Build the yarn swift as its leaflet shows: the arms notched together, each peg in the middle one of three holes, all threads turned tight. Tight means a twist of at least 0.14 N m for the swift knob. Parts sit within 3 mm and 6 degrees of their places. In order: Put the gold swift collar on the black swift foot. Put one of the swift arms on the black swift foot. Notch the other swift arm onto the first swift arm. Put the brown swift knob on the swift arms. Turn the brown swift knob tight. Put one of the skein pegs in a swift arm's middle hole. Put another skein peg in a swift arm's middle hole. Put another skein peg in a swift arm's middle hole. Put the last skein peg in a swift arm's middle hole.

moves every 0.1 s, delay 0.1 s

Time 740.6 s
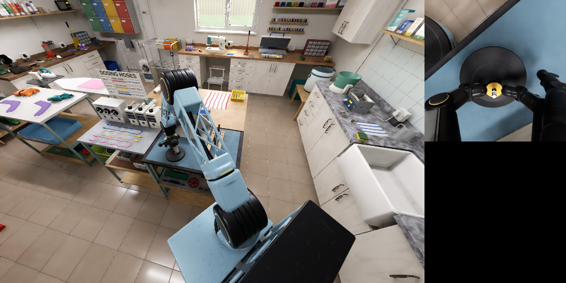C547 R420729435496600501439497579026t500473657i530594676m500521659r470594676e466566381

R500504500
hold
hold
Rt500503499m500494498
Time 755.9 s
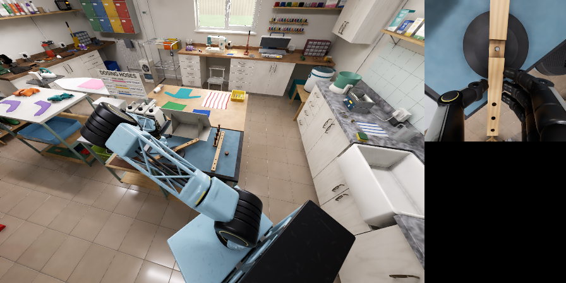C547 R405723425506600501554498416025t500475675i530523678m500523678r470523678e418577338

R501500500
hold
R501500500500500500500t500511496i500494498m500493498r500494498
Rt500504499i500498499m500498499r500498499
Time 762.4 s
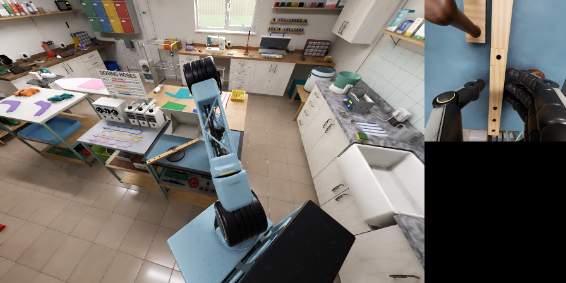C547 R507732433500600500597500477041t500467675i530531678m500531678r470531678e488559385

Rt500502500i500499500m500499500r500499500
R499500499t500506498i500498499m500498499r500498499
Rt500512495i500496498m500496498r500496498
Rt500521493i500488497m500488497r500489497
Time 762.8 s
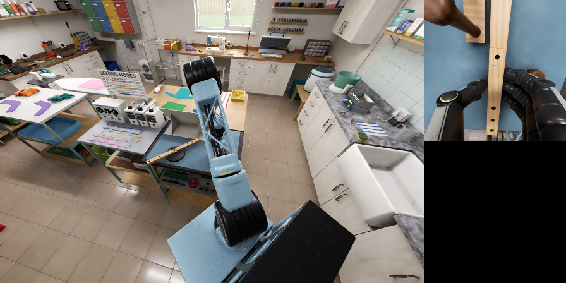C547 R506732433500600500597500477029t500473675i530526678m500526678r470526678e488559385

Rt500518494
R500496500
R500490500m500489497
R500486500
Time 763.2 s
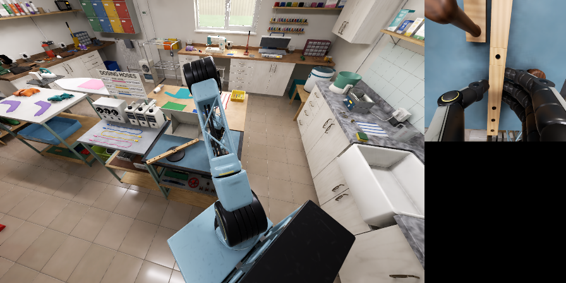C547 R506732433500600500597500477025t500476674i530524678m500524678r470524677e488559385

R500485500t500516494
R500488500
R501493500
hold
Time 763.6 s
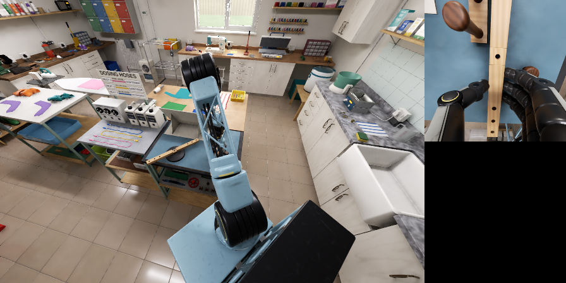C547 R506727433500600500597500477025t500476674i530524678m500524678r470524677e487555382

R500499500
hold
hold
R500500500
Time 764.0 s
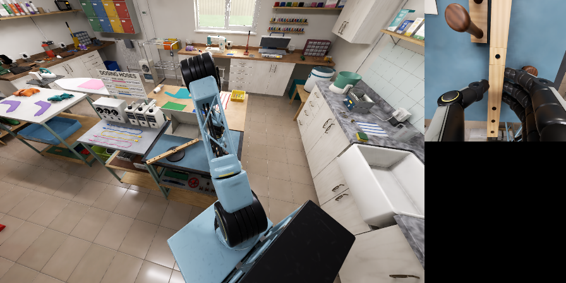C547 R506726433500600500597500477025t500476674i530524678m500524678r470524677e487555382

R500491500
R500476500t500515495i500490497m500490497
R500460499
R500450499
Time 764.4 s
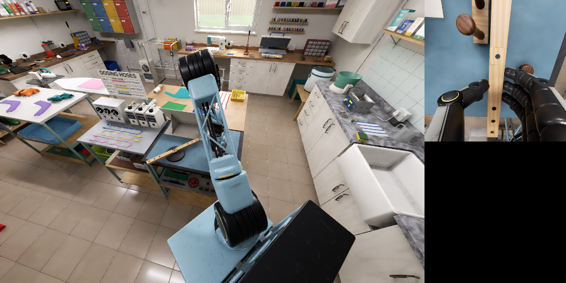C547 R507720433500600500597500477025t500476675i530524678m500524678r470524677e486552379

R500444500
R500442500
R500442500i500491497m500491497r500492498
R500443500t500515495
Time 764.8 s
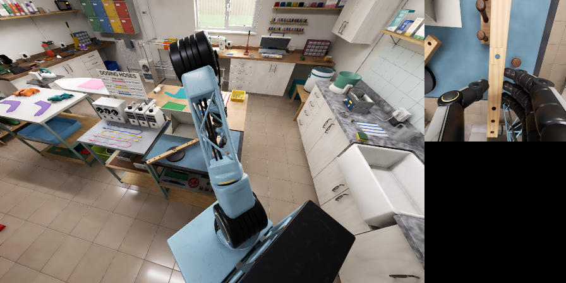C547 R507696433500600500597500477025t500476675i530524678m500524678r470523677e485539365

R498443500500495499500
R496443499500487499500
R488446496500482499500
R477453491500480499500
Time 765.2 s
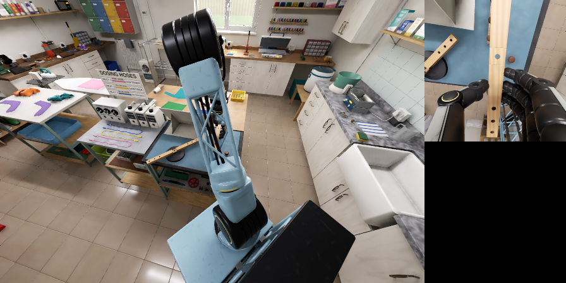C547 R505672432500600501599500489025t500476675i530524678m500524678r470523677e487527349

R464464487500479499500
R453476483501480500500
R448489483501480500500
R447499483500480500500
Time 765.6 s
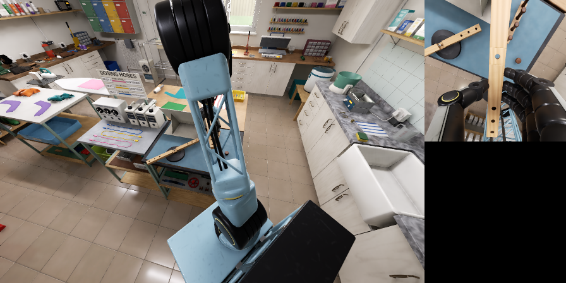C547 R489659427500600502598499518025t500476675i530524678m500524678r470523677e490519335

R447508486500480500500
R447517489501480500500
R451525492501483500500
R455532496501487500500
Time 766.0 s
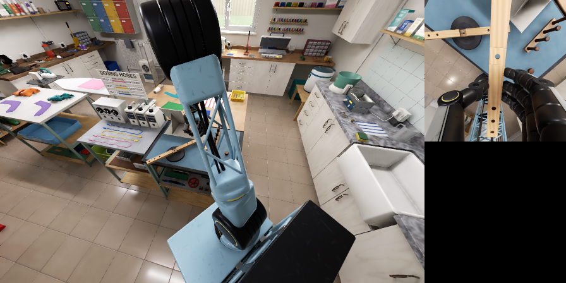C547 R467664421501600503589498546025t500476675i530524678m500524678r470523677e484520331

R459538500501492501500
R461541502
R463542503
R463542503
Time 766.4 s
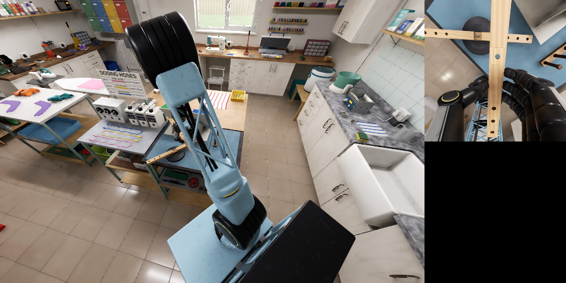C547 R449680421501600503584498555025t500476675i530524678m500524678r470523677e473527339

R463542503
R464541504
R469543503
R476546503
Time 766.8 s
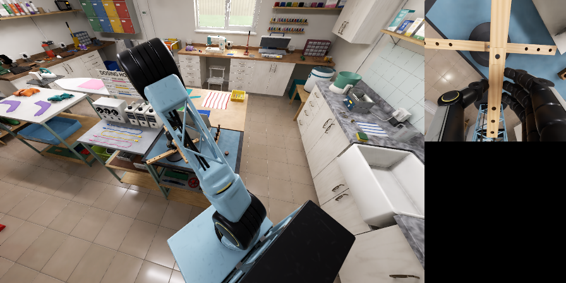C547 R434698422501600503584498555025t500476675i530524678m500524678r470523677e459539347

R486542502
R495532502
R500519501
R501508500
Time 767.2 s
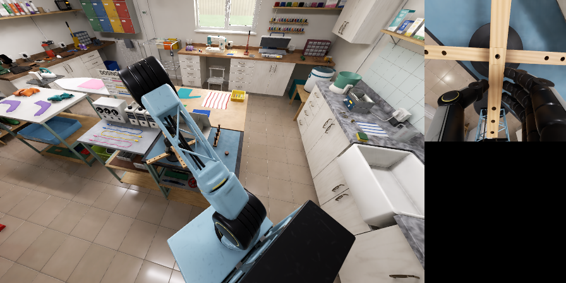C547 R429715422501600503584498555025t500476675i530524678m500524678r470523677e451551355

hold
hold
R500500500
hold
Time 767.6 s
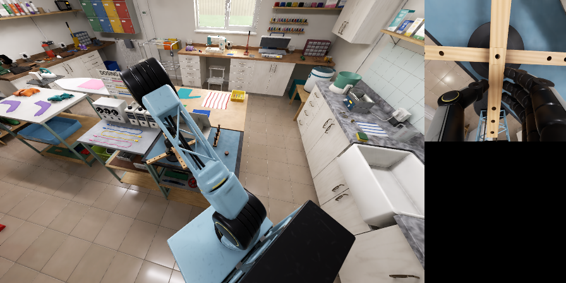C547 R429716422500600503584498554025t500476675i530524678m500524678r470523677e451552356

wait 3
Rt500514495r500493498
hold
hold
R501501499501499500500
R502503499501499501500
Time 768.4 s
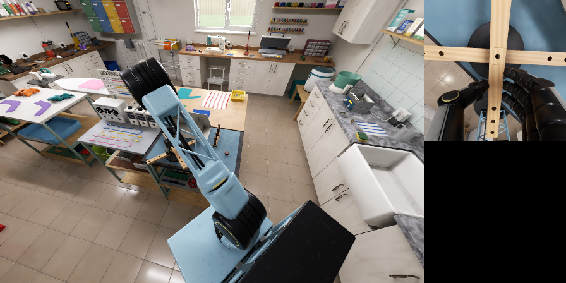C547 R429716422500600504584498554025t500476675i530524678m500524678r470523677e450552356

R502505499
R501506500
R501507500
R501506500
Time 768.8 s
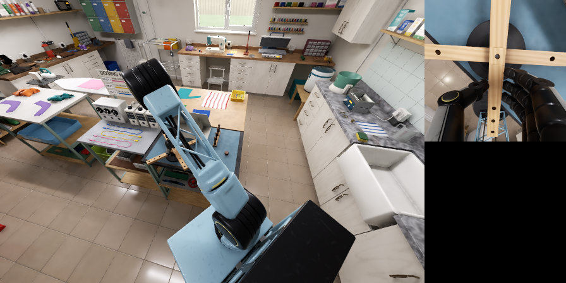C547 R429719422499600504583498555025t500476675i530524678m500524678r470523677e451553357

R500504500
R499502499
R500501500
R501501501
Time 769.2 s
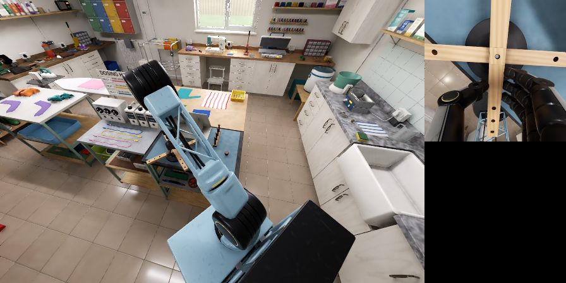C547 R429720422499600504583498555025t500476675i530524678m500524678r470524677e450554358

R500501500
R499501499
R500501500
R501502501
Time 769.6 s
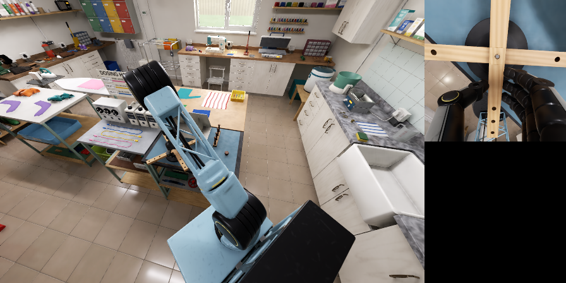C547 R429721422499600504583498555025t500476675i530524678m500524678r470524677e450555359

R500503500
R499504500
R500503500
R500502500
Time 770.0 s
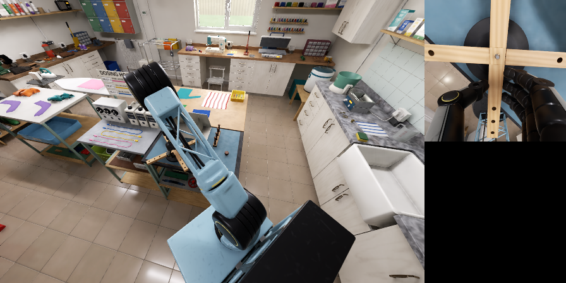C547 R429723422499600504583498555025t500476675i530524678m500524678r470524677e450556360

hold
hold
R500501500t500511497i500493498m500493498r500495499
Rt500504499i500498499m500498499r500498500
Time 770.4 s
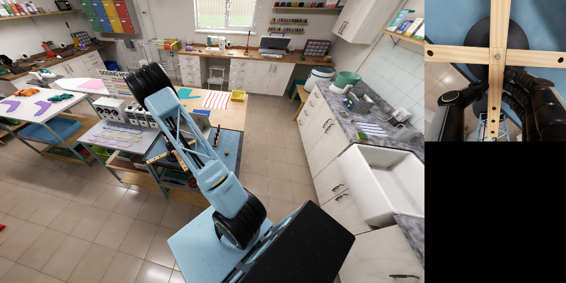C547 R429723422499600504583498555025t500476675i530524678m500524678r470524677e450556360

Rt500499500i500501500m500501500r500501500
hold
Rt500499500i500501500m500501500
Rt500499500i500501500m500501500r500501500
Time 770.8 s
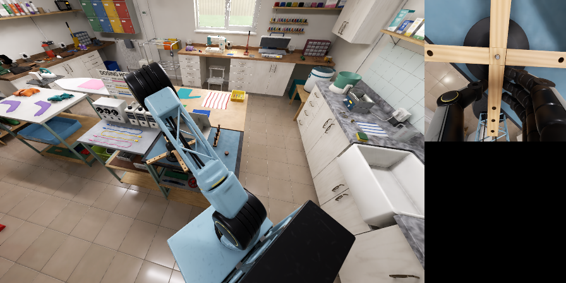C547 R429723422499600504583498555028t500474675i530525678m500525678r470525678e450556360

Rt500497500i500503500m500503500r500503500
Rt500492500i500507500m500507500r500507500
Rt500490500i500508500m500508500r500508500
hold
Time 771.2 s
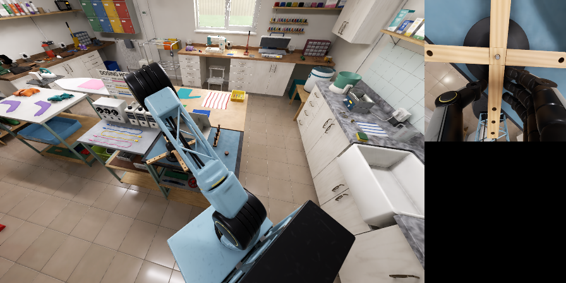C547 R429723422499600504583498555037t500469675i530530678m500530678r470529678e450556360

Rt500496500
hold
R500498500
R501488500
R501478500r500501500
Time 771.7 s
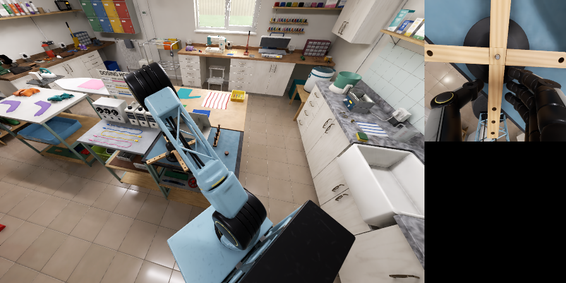C547 R429723422499600504583498555047t500464675i530534678m500534678r470534678e450556360

R501475500
R500478500
R500488500
hold
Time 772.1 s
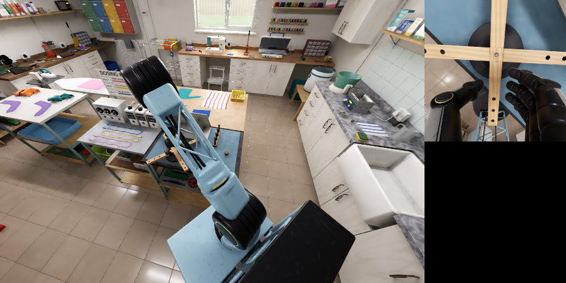C547 R429714422499600504583499555047t500464675i530534678m500534678r470535678e452550355

R500500499
hold
Rt500499501i500501500m500501500
R500500500t500491503i500514503m500508502r500514503
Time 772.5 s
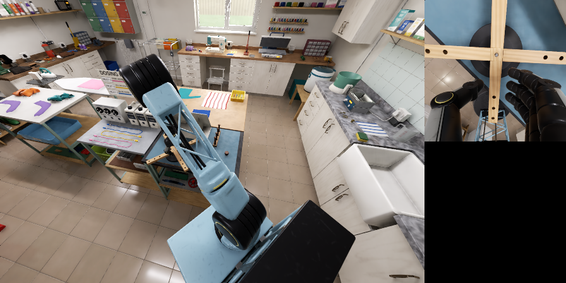C547 R429713422499600504583498555047t500464675i530534678m500534678r470535678e452550355

Rt500474506i500542502m500526505r500542503
Rt500455503i500564494m500541503r500564494
Rt500454498i500566483m500542498r500571479
Rt500465495i500550478m500532495r500550477
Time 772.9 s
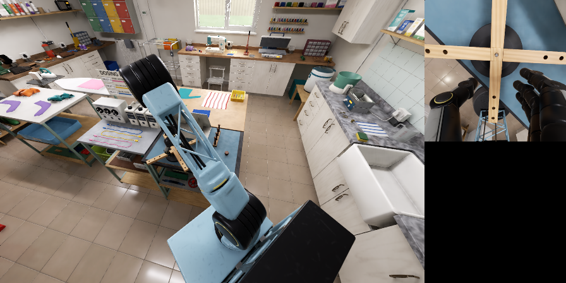C547 R429713422499600504583498555093t500442681i530573681m500558683r470573682e452550355

Rt500482495i500523487
Rt500491497i500513490m500508498
Rt500497498r500505496
R501498500500498500500t500500499m500499500
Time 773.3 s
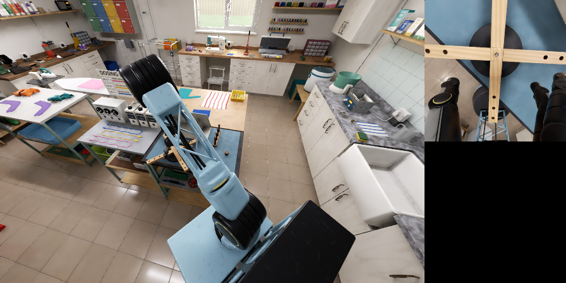C547 R429713422499600504583498555152t500409677i530620661m500589678r470620661e452550355

R508489501500489500500t500505500i500502498m500495500
R518481503499480499500t500508500m500492500
R533485505499472500500t500510499m500490499
R543497506499468500500t500510499m500490499
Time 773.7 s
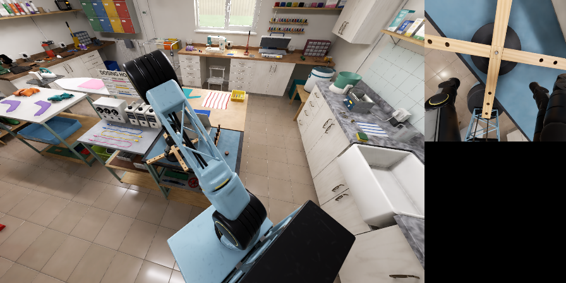C547 R433709423499600504574498567149t500413677i530623659m500584679r470624657e457546355

R549504507499466500500t500509499m500490499
R550504506499466500500t500507500m500490500
R550503506500466499500t500506500m500489500
R550504507500466499500t500506500m500489500e548497520
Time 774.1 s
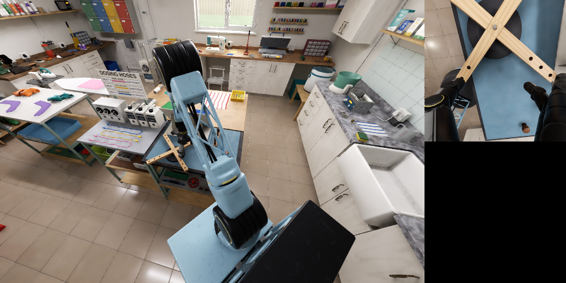C547 R452709425498600502533499594124t500424676i530622659m500571678r470625657e475542364

R550505506499466499500t500507500m500489500e549499520
R552505507499466500500t500508499m500489500
R551504507499466500500t500508499m500489500
R551505506500465499500t500509500m500488500
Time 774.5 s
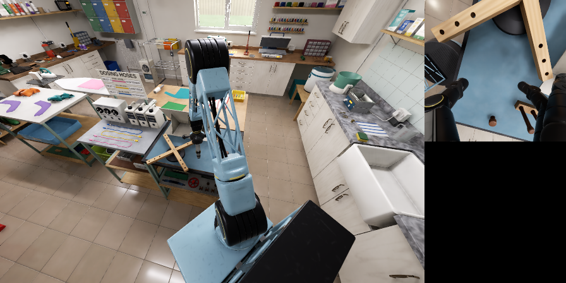C547 R473711428498600501482499598104t500431676i530622659m500558678r470625657e495541372

R551505506500465499500t500509500m500488500
R552504506500465499500t500509500m500488500
R553504507500465499500t500509500m500488500
R553505507500464499500t500509500m500495500
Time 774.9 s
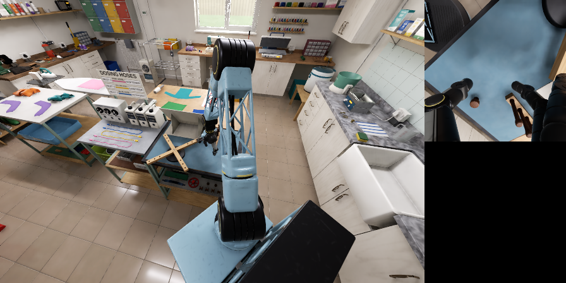C547 R495712431499600500435499576080t500441676i530622659m500544678r470625657e515542376

R553505507500463499500t500509500m500495500
R552507507500463499500t500510500m500496500
R548510506500466499500t500511500
R533516504500477500500t500512500
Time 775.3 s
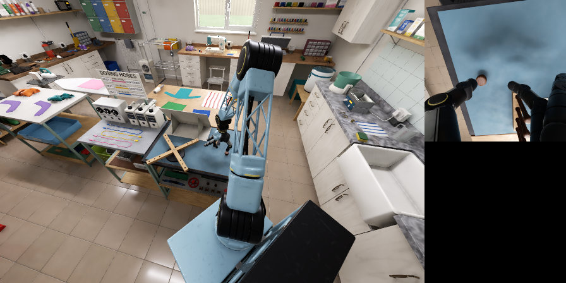C547 R517715434500600500405500531063t500451676i530622659m500537678r470625657e536546378

R516519501500488500500t500502500m500495500r500499500
R504514501t500507499i500499500m500486497r500496503
R500505501501499499500t500502500i500503497m500501500r500501499
Ri500503497m500502500r500502499
